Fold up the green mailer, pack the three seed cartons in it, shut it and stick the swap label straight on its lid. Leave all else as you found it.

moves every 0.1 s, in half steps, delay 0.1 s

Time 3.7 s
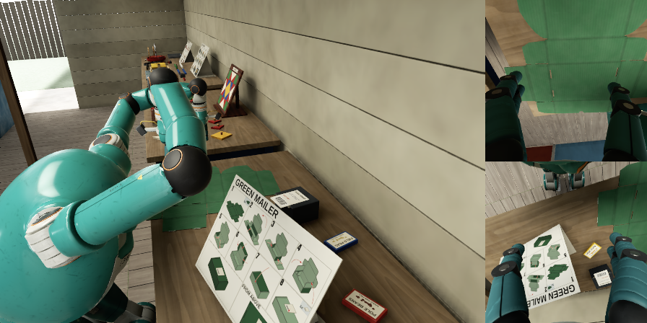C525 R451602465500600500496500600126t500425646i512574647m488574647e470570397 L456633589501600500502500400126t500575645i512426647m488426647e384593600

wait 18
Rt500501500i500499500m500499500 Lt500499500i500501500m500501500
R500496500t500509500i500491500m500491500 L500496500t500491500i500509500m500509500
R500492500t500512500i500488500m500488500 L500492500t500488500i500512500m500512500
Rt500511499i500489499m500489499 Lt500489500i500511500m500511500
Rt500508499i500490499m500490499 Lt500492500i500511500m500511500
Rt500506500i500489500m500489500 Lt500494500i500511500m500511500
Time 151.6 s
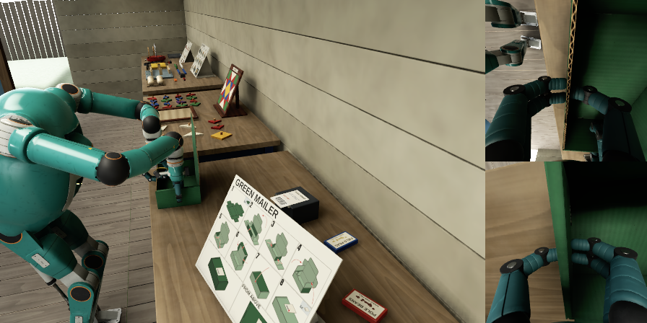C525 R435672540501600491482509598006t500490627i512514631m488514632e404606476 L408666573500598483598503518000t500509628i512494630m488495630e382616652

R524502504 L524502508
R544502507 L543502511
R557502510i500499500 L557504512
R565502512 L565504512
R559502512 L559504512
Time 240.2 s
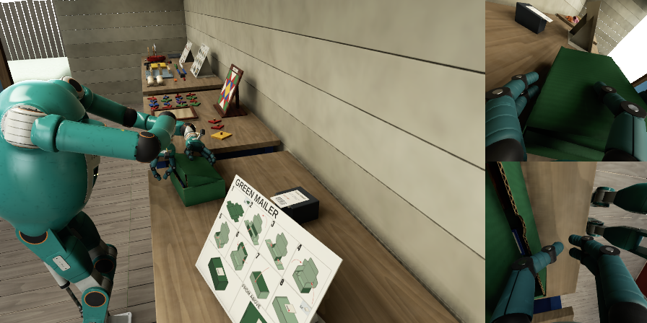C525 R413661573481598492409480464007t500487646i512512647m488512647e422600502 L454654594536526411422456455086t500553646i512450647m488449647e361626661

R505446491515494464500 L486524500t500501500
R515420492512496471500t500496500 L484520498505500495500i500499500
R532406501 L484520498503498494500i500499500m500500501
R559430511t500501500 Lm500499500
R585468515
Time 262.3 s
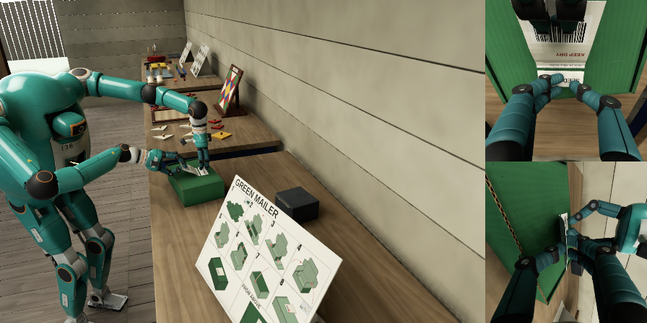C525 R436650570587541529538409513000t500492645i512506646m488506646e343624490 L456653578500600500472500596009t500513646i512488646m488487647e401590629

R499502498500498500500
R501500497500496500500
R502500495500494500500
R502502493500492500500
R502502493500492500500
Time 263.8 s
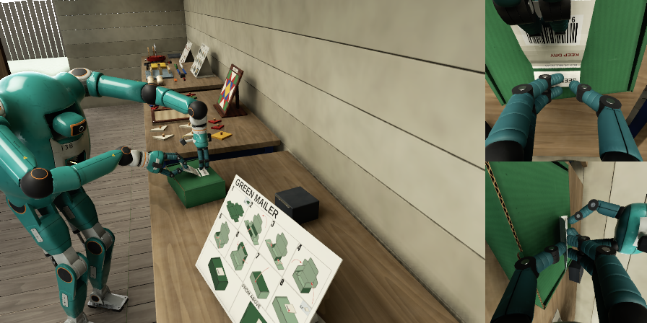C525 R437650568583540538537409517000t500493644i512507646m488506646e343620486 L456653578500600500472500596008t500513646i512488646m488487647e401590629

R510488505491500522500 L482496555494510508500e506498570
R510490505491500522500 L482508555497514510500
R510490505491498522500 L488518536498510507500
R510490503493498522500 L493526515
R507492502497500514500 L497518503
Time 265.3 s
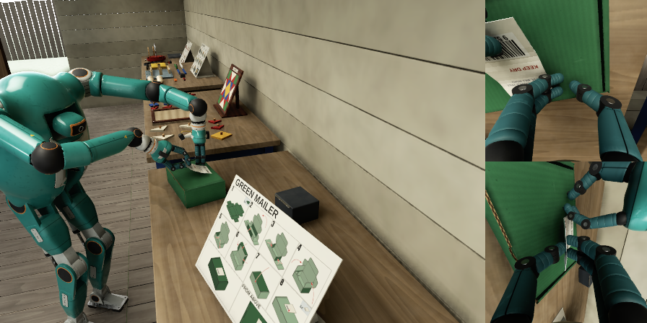C525 R440647569570563534558422525000t500493644i512506646m488506646e354601489 L451654589495600496480503598008t500513645i512488646m488488646e402592645

Lm500500501
hold
R499498498e501492497
R499496498
R499496498
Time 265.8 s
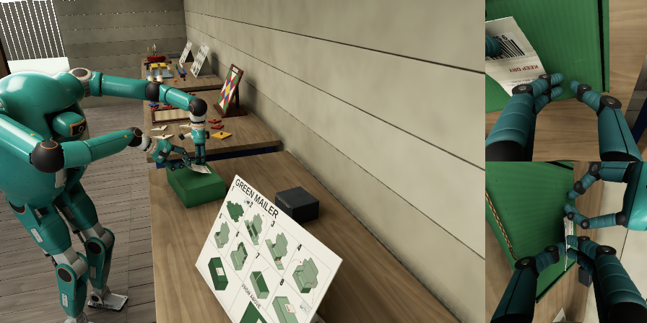C525 R439646569570563534558422525000t500493644i512506646m488506646e355600489 L451654589495600496480503598008t500513645i512488646m488488646e402592645

R497496499
R497496499
hold
Lm500500502
Lt500500501
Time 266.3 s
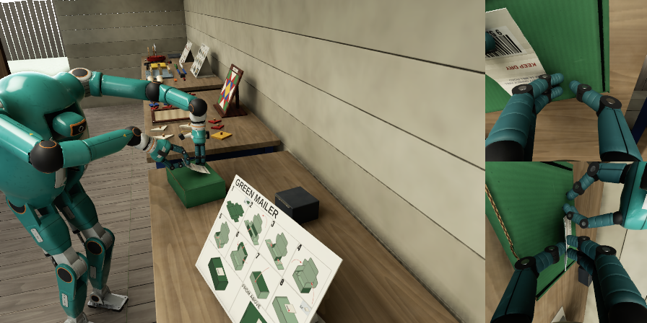C525 R439645569570563534558422525000t500493644i512506646m488506646e354600488 L451654589495600496480503598008t500513645i512488646m488488646e402592645

hold
hold
Lm500499501
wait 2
Lt500500499
Lm500499501
Lm500498501
L498514505
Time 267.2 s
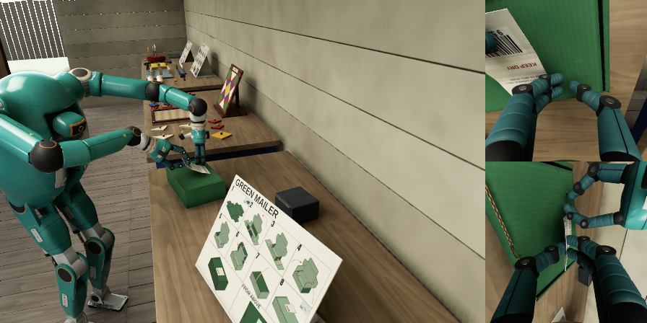C525 R439645569570563534558422525000t500493644i512506646m488506646e354600488 L451654589495600496481503598007t500513645i512488646m488489647e402592645

R500502500499500498500 L498510505
R499508498504498492500 L499494503
R497514492507496485500 L501474497
R496516489508494480500 L510464473502498499500
R495516491510494480500 L515470452503498497500m500501499
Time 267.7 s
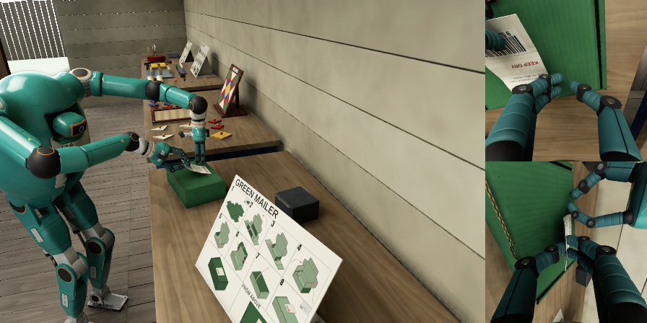C525 R439647568574556537551417523000t500493644i512506646m488506646e352604486 L452650589494600497480502598009t500513645i512488646m488486648e402591645

R495518491510494480500 L516490443
R497518491508494482500 L518502449m500501499
R498512494505496490500 L513504470
hold
R499502503501500497500 L501502502499500498500
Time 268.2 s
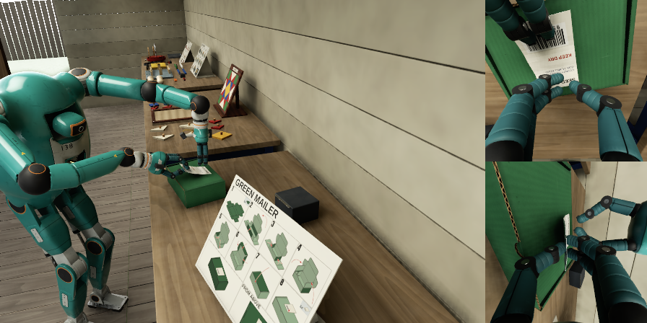C525 R438650566579543544538410520000t500493644i512506646m488506646e344615483 L455648577495600498480501598008t500513645i512488646m488488647e402587628

hold
hold
hold
hold
hold
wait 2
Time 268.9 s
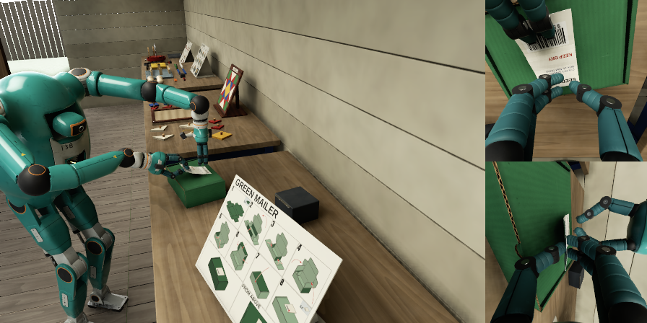C525 R438650566580542544537409519000t500493644i512506646m488506646e343616483 L455648578496600498480501598008t500513645i512488646m488488647e402588628

L499516498
L499528496
R502502499 L499528496
R503502501 L499520496
R503500501 L499516498
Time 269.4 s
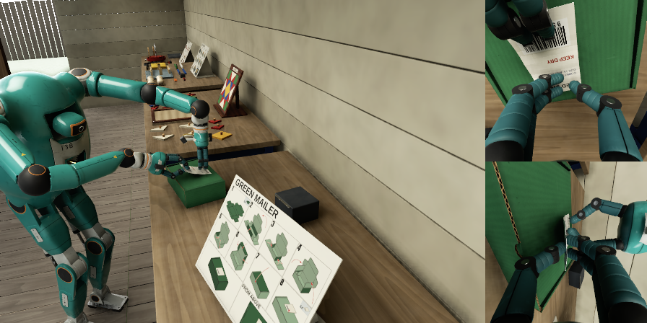C525 R438650566580542544537409519000t500493644i512506646m488506646e343616483 L455653577495600498479501598008t500513645i512488646m488488647e401590627

R503500501 L500514500
hold
hold
L501508502
Lt500500501m500499501
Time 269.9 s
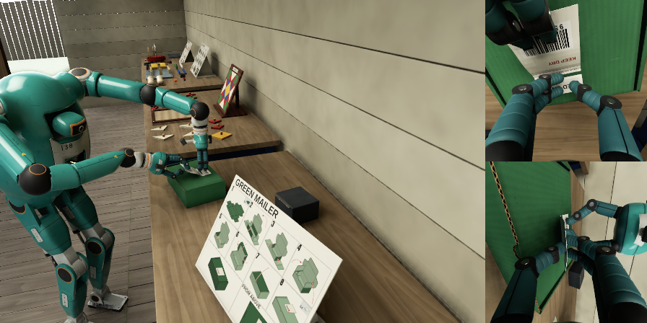C525 R438650566580542544537409519000t500493644i512506646m488506646e344616484 L455654577496600497480502598008t500513645i512488646m488489646e401591626

L501506502
L501500502
L502492499
L507490489m500499501
L510490481
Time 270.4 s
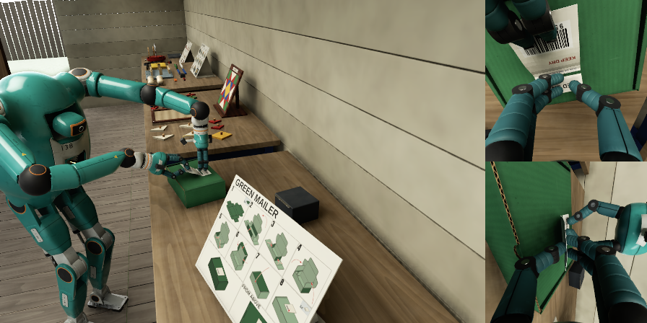C525 R438650566580542544537409519000t500493644i512506646m488506646e344616484 L455653576496600498480501598008t500513646i512488646m488488647e401590626

L511498477
L512504479m500501499
L506512487
L502514495
L500510500t500500499
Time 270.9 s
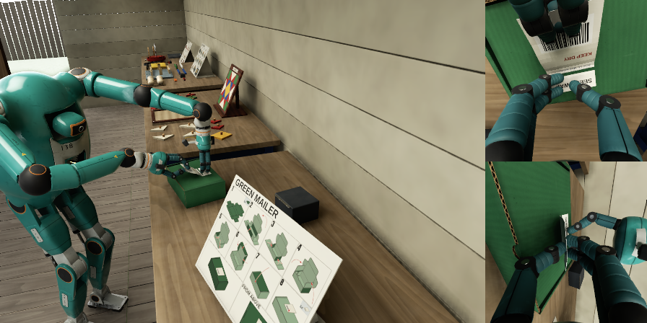C525 R438650566580542544537409519000t500493644i512506646m488506646e344616484 L457654572495600498480501598008t500513646i512488646m488488646e398588613

hold
hold
L500506500m500499501
hold
hold
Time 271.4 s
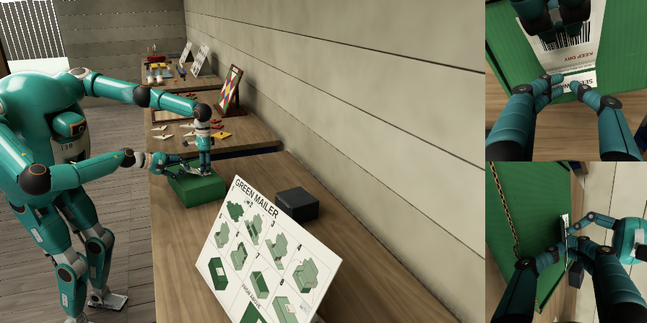C525 R438650566580542544537409519000t500493644i512506646m488506646e344616484 L457654572495600498480501598008t500514645i512488646m488489646e397588612

Rt500505498i500497499m500496499
Rt500502500i500499500m500499500
Rt500499500i500501500m500501500 Lm500497501
Rt500498500i500502500m500502500 Lt500499501m500497502
Rt500496500i500503500m500503500
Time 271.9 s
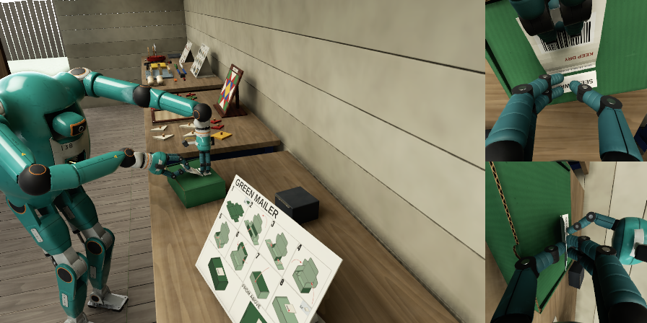C525 R438650566580542544537409519000t500492645i512507646m488507646e344616484 L457654572496600498480501598008t500514645i512488646m488489646e397588612

Rt500495500i500505500m500505500 Lm500497502
Rt500492500i500506500m500507500
Rt500492500i500505500
Rt500493501i500504501 Lm500496501
Rt500495501m500502500
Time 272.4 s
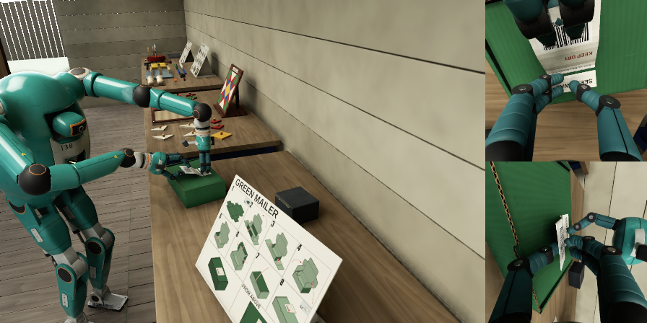C525 R438650566580542544537409519014t500483645i512514646m488514646e344616484 L457654572496600498480501598007t500513646i512488646m488489647e397588612

R500500500
R494498496
R485498493t500500501
R476496487t500501500 Lt500501499
R468494482i500502499m500502500 Lm500497502
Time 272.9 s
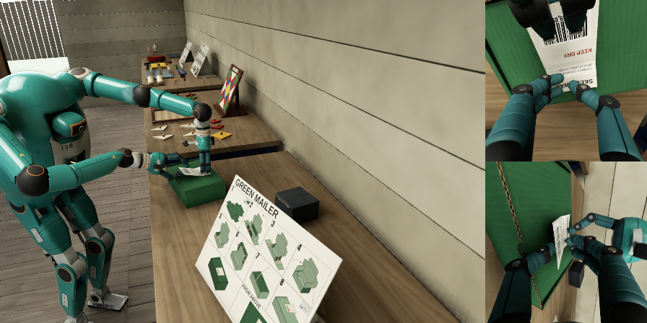C525 R436650566580542544537409519020t500478647i512515647m488515646e343616483 L458654572495600498480501598007t500512646i512488646m488487647e397588612

R460488472i500502500 Lt500502500
R459480462t500500499i500503500m500503500e471476453
R471478453e472466453
R482478449t500498500i500503500m500503500e474466458
R489478446t500498500e476466462
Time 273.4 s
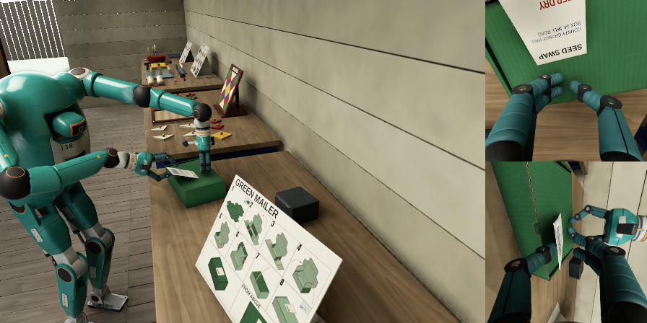C525 R427645556580542544537409519021t500479645i512518647m488518646e335612472 L458654572496600498480502598008t500514645i512488646m488488647e397588612

R496478446t500496500i500503500m500503500e477464466
R503478448e481462471
R507480449t500496500i500503500m500503500e484462474 Lm500497501
R511484447
R516484443t500495500i500505500m500504500
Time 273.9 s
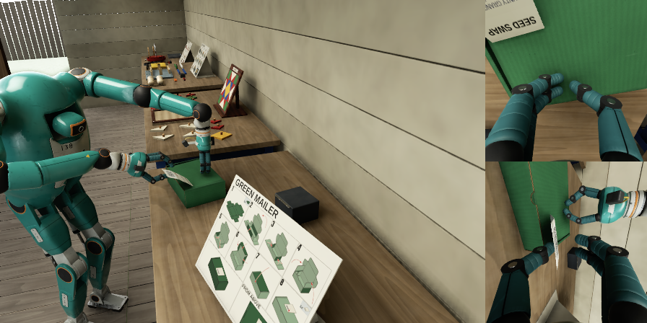C525 R427640541580542544537409519030t500474645i512522647m488522646e329603463 L458654571496600497480502598008t500514645i512488646m488488647e397588613

R528480430
R534480424t500496500
R522486450t500498500
R508494480m500501500
Rt500501500
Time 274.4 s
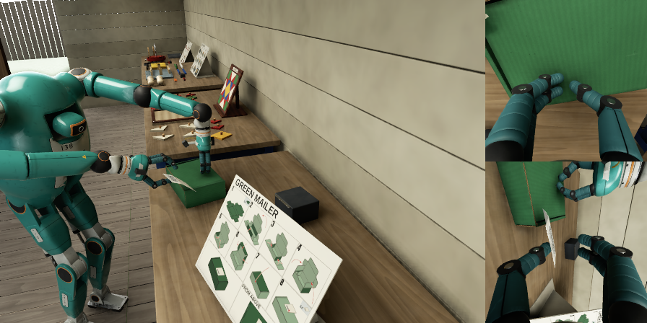C525 R433636526579542544537409519039t500469645i512526647m488525647e327590459 L458654571496600497480502598008t500514645i512488646m488488646e398589613

hold
Rt500502500
hold
Rt500502500
hold
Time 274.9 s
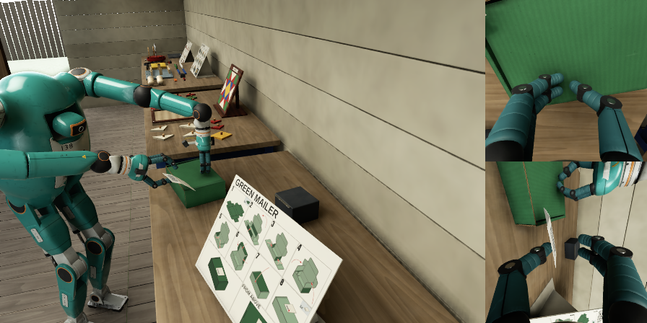C525 R433635526579542544537409519038t500471645i512526647m488526647e327589459 L458654571496600497480502598008t500514645i512488646m488488646e398589613

hold
Rt500501500
Lm500497502
hold
hold
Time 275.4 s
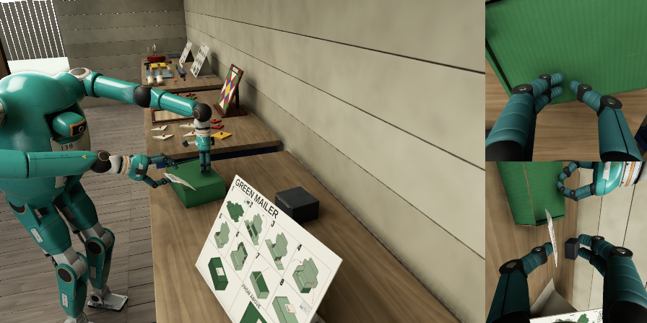C525 R433635526579542544537409519036t500473645i512526647m488526647e327589459 L458654571496600497480502598008t500514645i512488646m488488647e398589613

hold
hold
hold
R506502534500504500500t500502500i500498500m500499500 L499488504503496497500
R511502566500508500500t500505499i500496499m500496499 L498470511506492492500
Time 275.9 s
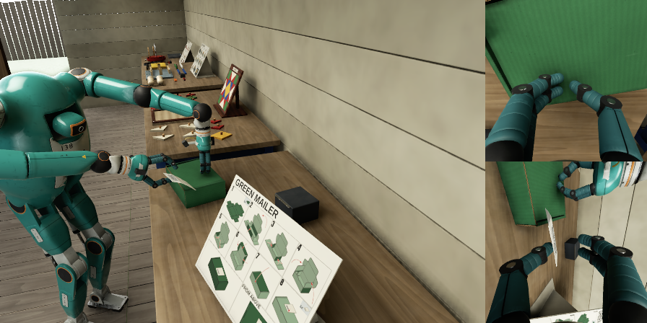C525 R433635526580542543537409519036t500473645i512526647m488526647e327589459 L458654571496600498479501598009t500514645i512488646m488488647e398589613

R511502577500510500500t500508498i500494498m500494498 L497456520504484492500m500500499
R509504573500510500500t500504499i500496499m500496499 L497454527501476497500m500502498e514476550
R508508569500510500500t500504499i500497500m500497500 L497464527500474500500m500502499
R509508567500510500500t500499500i500499500m500500501e538536546 L498476524501476502500
R509512567500508500500t500502500i500499500m500499500e536534549 L498492518501482502500
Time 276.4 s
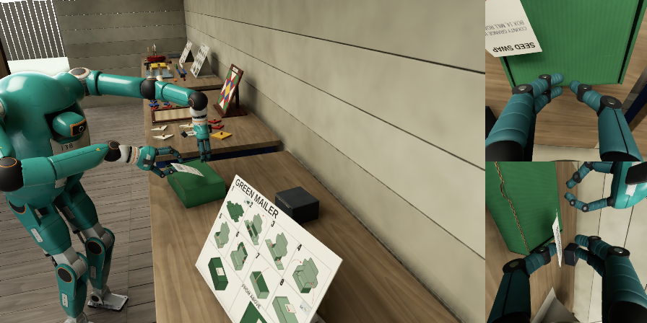C525 R436636546583542537539409516023t500480644i512521646m488521646e336603468 L457643577501600500462500592009t500514645i512488646m488487647e402585627

R509512567500508500500t500499500i500501500m500501500 L498498507500490500500
R510516562500508500500t500502499i500499499m500499499 L499502503500496500500
R510516558500508500500t500499500i500501500m500501500
R511520549t500501500i500499500m500499500
R512520538500504500500t500501500i500499500m500499500
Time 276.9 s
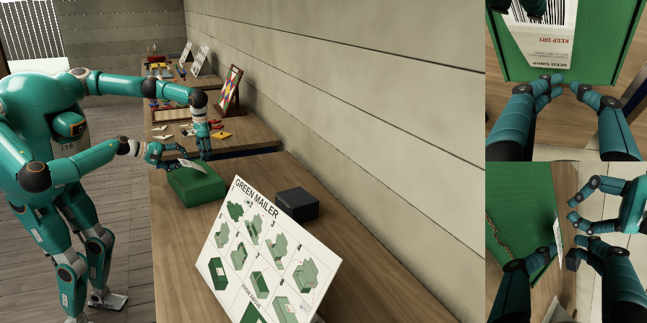C525 R438640563586542530540409513023t500480644i512520645m488521645e345613482 L457643579500600500455500590009t500514645i512488646m488488647e402584630

R507514521t500505499i500496499m500495499
R503506508i500496499
Ri500496500m500496500
Rt500503500i500497500m500497500
Rt500503500i500497500m500497500
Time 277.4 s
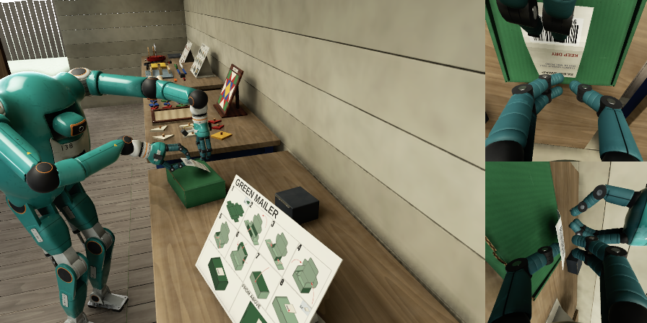C525 R440642567586542529540409512014t500485643i512516645m488516645e347616488 L457643579500600500456500590009t500514645i512488646m488488647e402584630

Rt500503500i500497500m500497500
Rt500503500i500497500m500497500
Rt500503500i500497500m500497500
Rt500503500i500497500m500497500
Ri500497500m500497500
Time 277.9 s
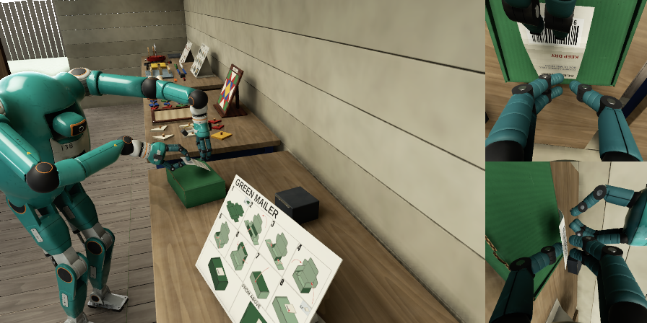C525 R440642567586542529540409512005t500489643i512512645m488512645e347616488 L457643579500600500456500590009t500514645i512488646m488488647e402584630

Rt500503499i500497499m500497499
Ri500497499m500497499
Rt500502500i500497500
Rm500498500
Rt500502500
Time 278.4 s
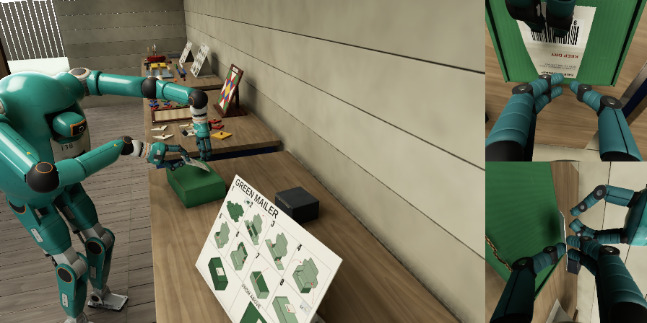C525 R440642567586542529540409512000t500492643i512508644m488508644e347616488 L457643579500600500456500590009t500514645i512488646m488488647e402584630

R499510503497498503500m500498500 L496502499
R496522508494496506500t500501500m500499500 L491508499
R494528508493498509500t500499501i500500501m500500501e513486506 L489514498
R493528505492498513500t500498501i500501501m500501501e515482505 L486518497
R494526502491500516500e515482505 L485518495
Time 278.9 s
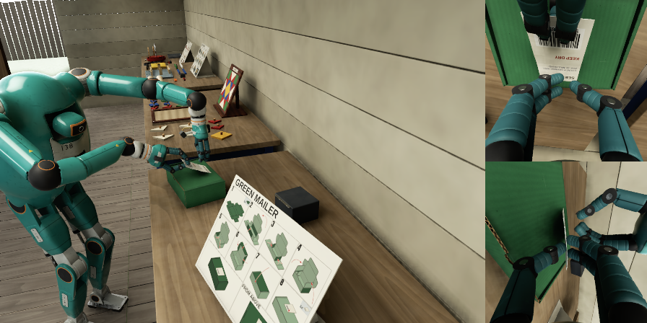C525 R439647568583548529545412517000t500492644i512508646m488509645e348615489 L455645579500600500456500590009t500514645i512488646m488488647e402585631

R496522501493500515500t500498501 L485518493
R498518501494500513500t500496502i500504501m500503501 L485516493
R497512499496500508500t500495502 L488514496
R497508499498500505500 L493510498
Ri500501500
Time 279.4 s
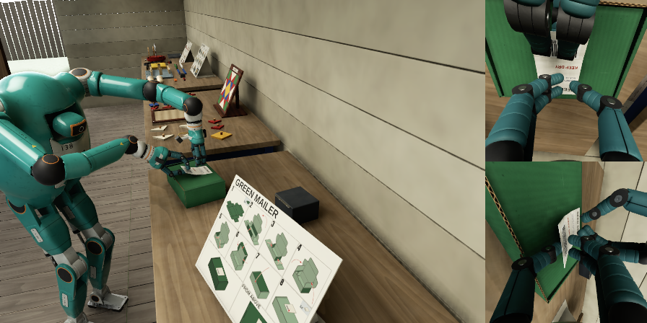C525 R438652568577558526554419522007t500487646i512511646m488511646e351611490 L451649577500600500455500590009t500514645i512488646m488488647e402588633

Rt500498500
Rt500499500
hold
L499506496
R499502498499498504500t500501500 L496512495
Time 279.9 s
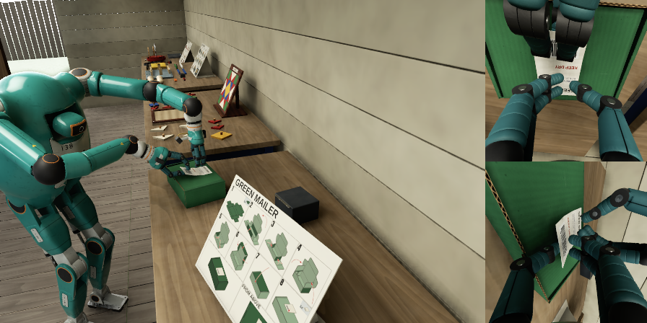C525 R438652568577559526554419522009t500485646i512512646m488511647e351611491 L451649577500600500456500590009t500514645i512488646m488488647e402589633

R497502499498498507500 L494516494
R497500499496498506500 L492516496
R497500499498498505500t500501500 L493516498
L497514499
R500500500500500500500t500501499 L499514498
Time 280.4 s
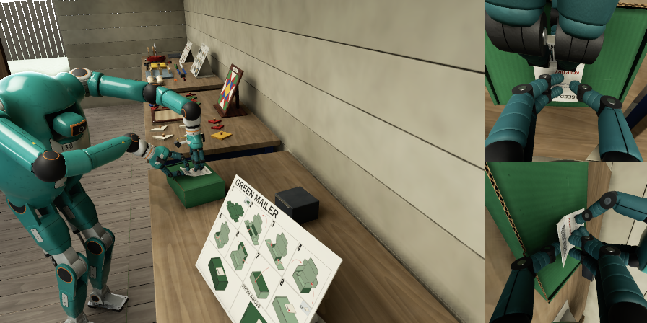C525 R437653568574563526558422525008t500486646i512512646m488511647e352609490 L450653576500600500455500590009t500514645i512488646m488488647e402591633

R500500500 L499512498
L498512501
Rt500502499 L498516501t500499500
Li500499501
hold
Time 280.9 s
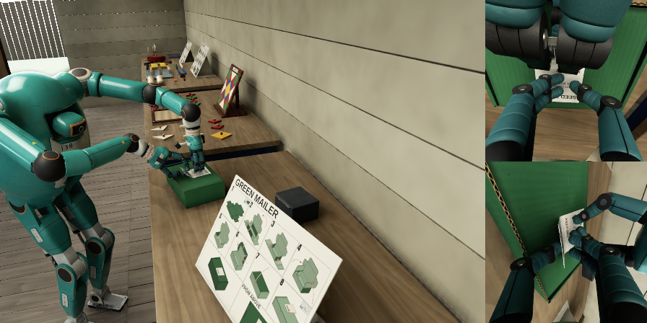C525 R437653568574562526557422525008t500486646i512512646m488511647e352609491 L450654575501600500456500590008t500514645i512489646m488489646e402592633

Rt500502499 Li500498501
Rt500502499 Lm500498501
R500498500
R497498499 Lt500499501
R495498498 Li500497501
R492496494
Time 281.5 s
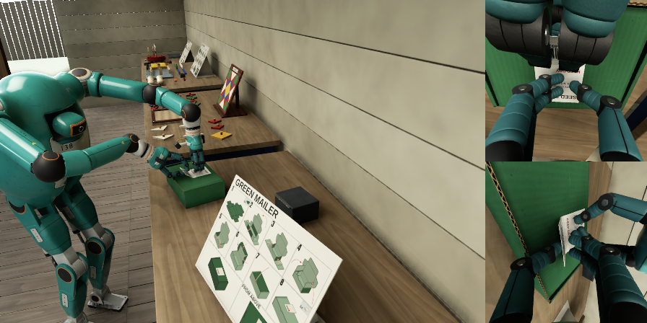C525 R437653568574563526558422525008t500486645i512512646m488511647e352609490 L450654576501600500456500590008t500513645i512489646m488489646e402592633

R489494493 Lm500498501
R489494493t500503499
R489494493 Lm500498502
R492494494
Lm500497502
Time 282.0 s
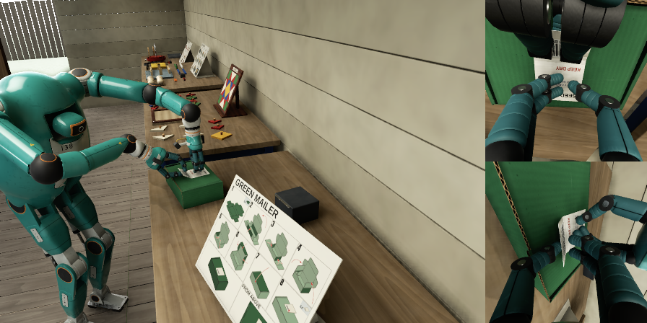C525 R434653567574562526558422524008t500486646i512512646m488511647e351610489 L449654575500600500456500590006t500512645i512488646m488489646e402592632

Rt500501500
Rt500499500 Lt500502501i500498502
hold
Lm500496502
hold
